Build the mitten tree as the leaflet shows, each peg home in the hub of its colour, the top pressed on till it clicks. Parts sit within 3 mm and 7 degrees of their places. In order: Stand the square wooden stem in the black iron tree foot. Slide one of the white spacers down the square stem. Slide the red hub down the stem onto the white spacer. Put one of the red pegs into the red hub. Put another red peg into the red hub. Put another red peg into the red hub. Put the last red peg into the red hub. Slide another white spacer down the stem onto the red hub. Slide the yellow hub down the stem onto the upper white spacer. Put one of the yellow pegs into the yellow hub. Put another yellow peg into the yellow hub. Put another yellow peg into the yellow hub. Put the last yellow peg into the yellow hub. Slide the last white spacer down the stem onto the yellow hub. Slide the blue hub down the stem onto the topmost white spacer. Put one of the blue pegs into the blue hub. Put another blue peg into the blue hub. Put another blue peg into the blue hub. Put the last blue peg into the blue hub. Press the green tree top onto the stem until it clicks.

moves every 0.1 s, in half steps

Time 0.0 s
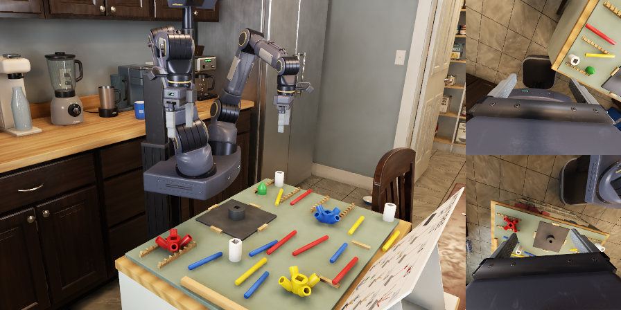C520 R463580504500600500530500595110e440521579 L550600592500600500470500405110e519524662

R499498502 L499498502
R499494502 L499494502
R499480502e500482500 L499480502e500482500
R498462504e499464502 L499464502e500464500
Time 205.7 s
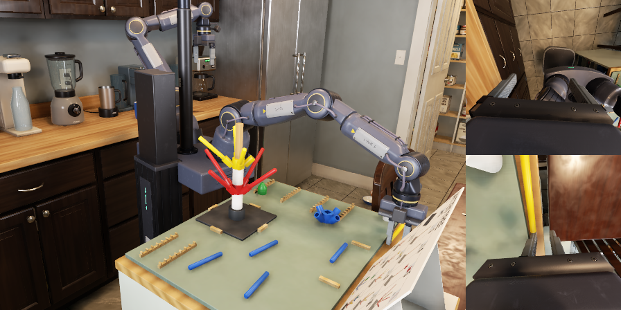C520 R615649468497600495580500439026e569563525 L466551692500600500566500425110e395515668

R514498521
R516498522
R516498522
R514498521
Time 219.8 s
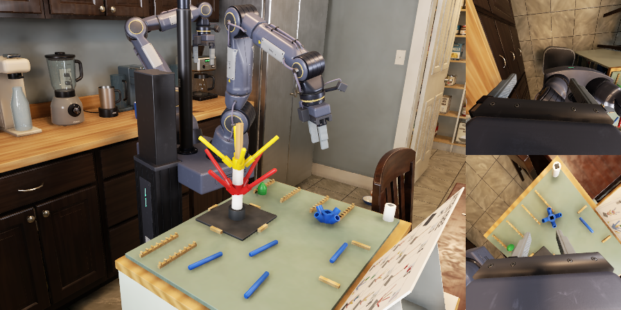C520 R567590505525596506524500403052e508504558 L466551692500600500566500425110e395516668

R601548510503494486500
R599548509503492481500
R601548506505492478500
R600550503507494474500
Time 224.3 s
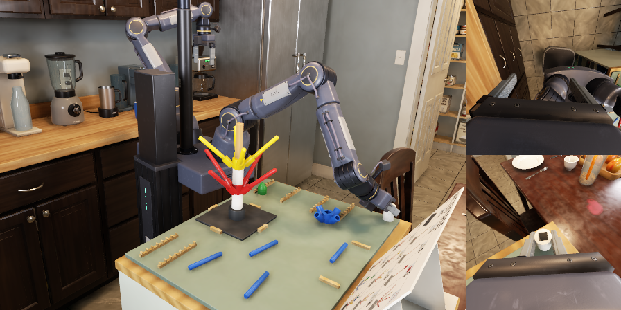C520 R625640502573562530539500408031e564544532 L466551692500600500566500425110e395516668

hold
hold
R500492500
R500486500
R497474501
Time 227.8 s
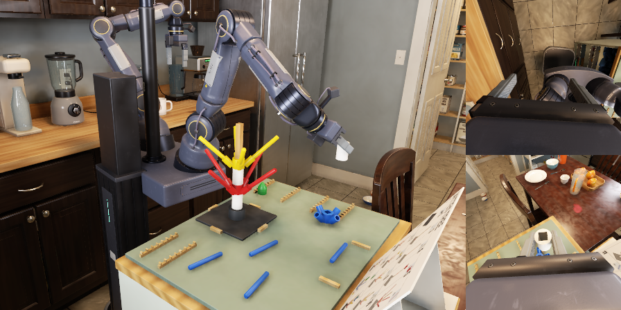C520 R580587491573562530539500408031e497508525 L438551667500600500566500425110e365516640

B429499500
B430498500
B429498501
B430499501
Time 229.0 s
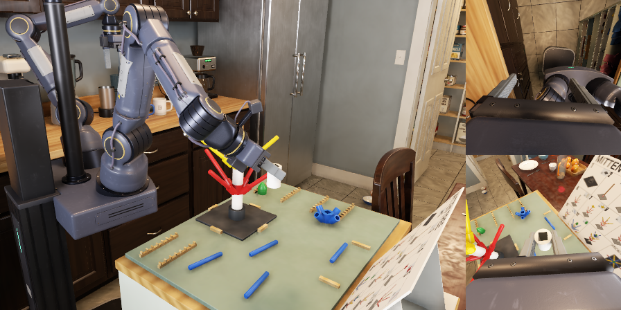C520 R526586442573561531539500408031e447508479 L384551617500600500567500425110e314516593

hold
hold
hold
hold
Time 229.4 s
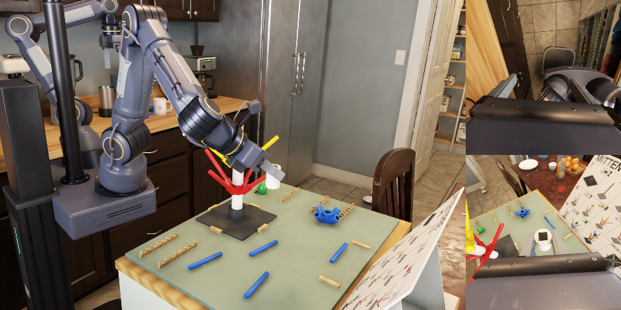C520 R526587442573562531539500408031e446508478 L384551617500600500567500425110e313516592

hold
hold
hold
R495494504500498500500
R493486510500496500500
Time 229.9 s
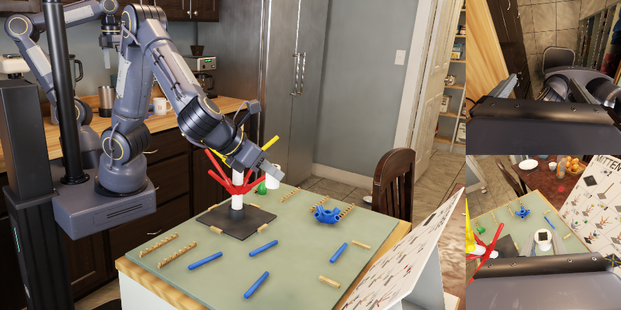C520 R526586442573561531539500408031e446508478 L384551617500600500567500425110e313516592

R484472521500492500500
R477456535500488500500
R463440553500482500500
R454430566500478500500
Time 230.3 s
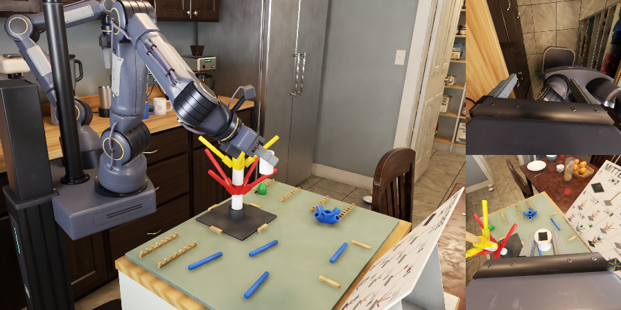C520 R522580447571562535545499411031e437505481 L384551617500600500567500425110e313516592

R446428576500476500500
R445436579502474501500
R443446583503474499500
R441452586503474499500
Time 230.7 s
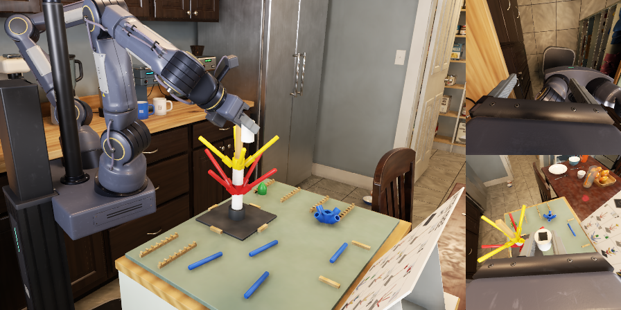C520 R510564465563561549562500421031e419503487 L384551617500600500567500425110e313516592

R437464589502474501500
R436476591500476500500e430506531
R444490581500478500500
R456500563502482501500
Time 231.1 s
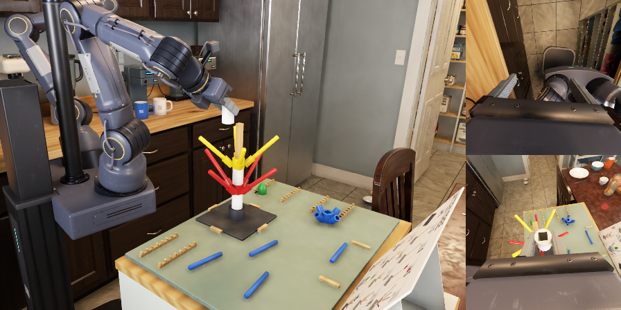C520 R498559483554561558574499432031e405504493 L384551617500600500567500425110e313515592

R472504540502488501500
R487504520
R495502509500498500500
hold
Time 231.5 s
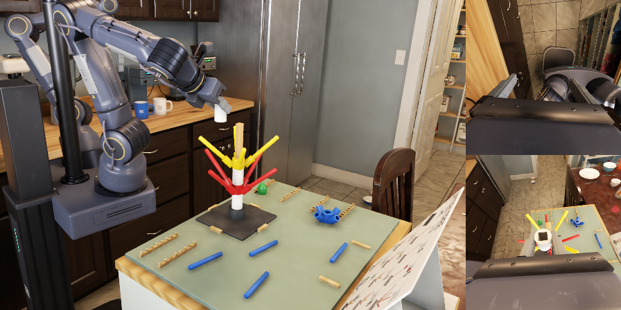C520 R494560489550561561577500436031e401505495 L384551617500600500567500425110e313515592

hold
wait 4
R501502498
hold
hold
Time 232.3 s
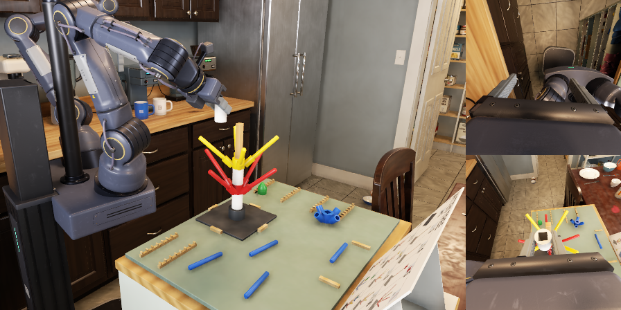C520 R494560489550561561577500437031e401505494 L384551617500600500567500425110e313515592

hold
R505500503
R513502509
R525502520
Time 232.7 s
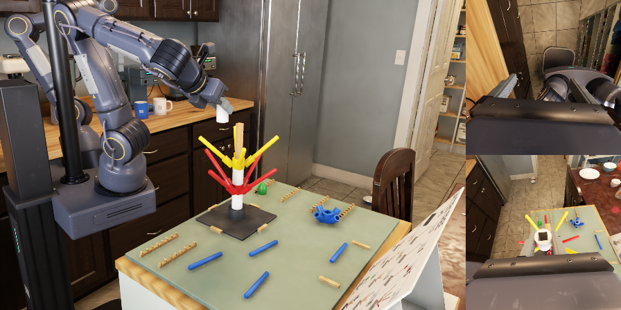C520 R496561490550561561577500436031e402505494 L384551617500600500567500425110e313515592

R537504529
R542506531500502500500
R543506534
R533506527
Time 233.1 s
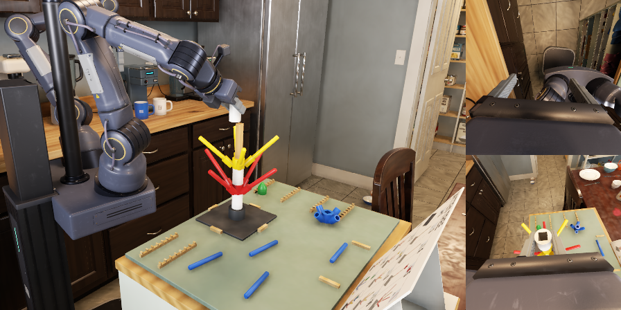C520 R504562497550561561577500436031e406504492 L384551617500600500567500425110e313515592

R524506519
R513506509
R504508505
R502510501
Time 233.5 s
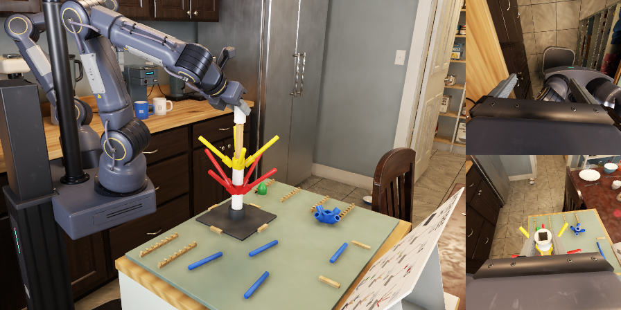C520 R507563499551561561577500436031e408504490 L384551617500600500567500425110e313515592

R500510500
R498510499
R498510499
R500508500
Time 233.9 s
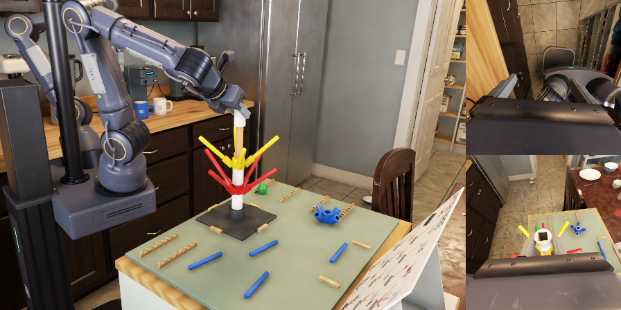C520 R507566499551561561577500436031e408504490 L384551617500600500567500425110e313515592

hold
hold
hold
R498504499
R498508499
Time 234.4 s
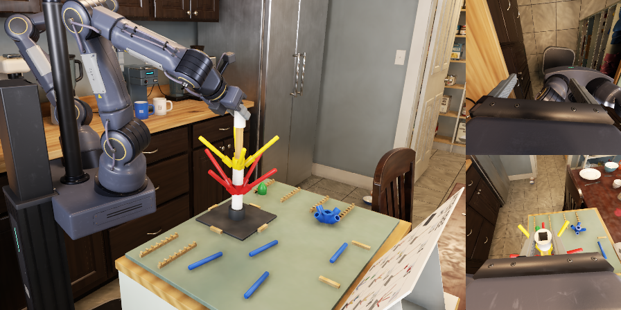C520 R507567499551561561577500436031e409504490 L384551617500600500567500425110e313515592

R499518502
R499528502
R499546502
R499562502
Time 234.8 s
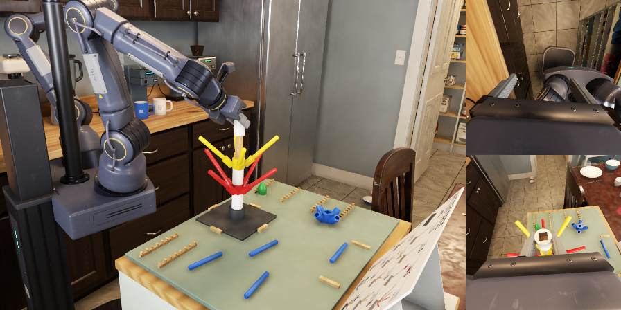C520 R507574500551561561577500436031e411504489 L384551617500600500567500425110e313515592

R497572501
R498572499
R498556499
R500540500
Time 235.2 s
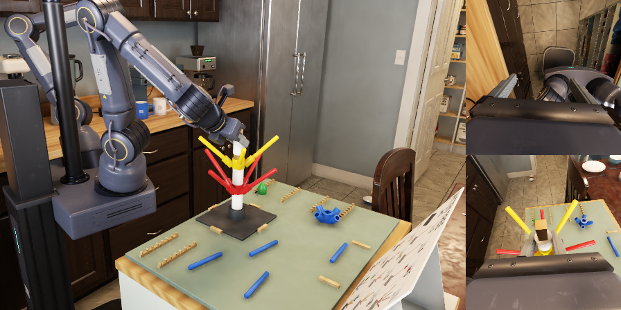C520 R507588500551561561577500436031e419503485 L384551617500600500567500425110e313515592

R498524499
R498510499
R500502500
R500500500
hold
